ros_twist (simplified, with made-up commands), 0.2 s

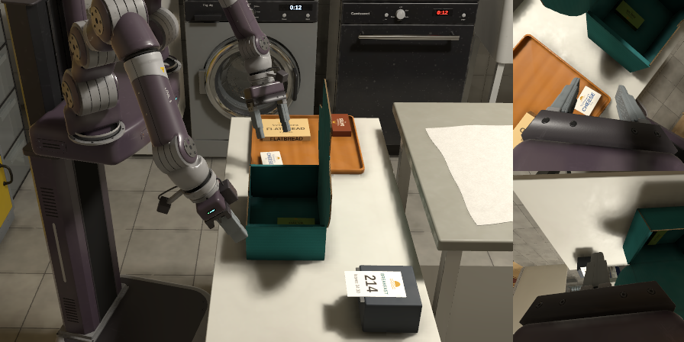R 464 -410 172, 46 20 -87, -39 92 0, 0. L 414 90 131, 32 -34 -88, -74 -68 0, 67. Base. Camera 777 -1438 986, -22 82 -53, 97 26 0

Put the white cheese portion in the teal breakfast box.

right_twist: {linear: {x: 0.000, y: 0.000, z: 0.000}, angular: {x: 0.00, y: 0.00, z: 0.00}}
right_gripper: {position: 0.000}
left_twist: {linear: {x: -0.038, y: 0.098, z: -0.072}, angular: {x: 0.03, y: 0.00, z: -0.70}}
left_gripper: {position: 0.067}
cmd_vel: {linear: {x: 0.000, y: 0.000}, angular: {z: 0.00}}
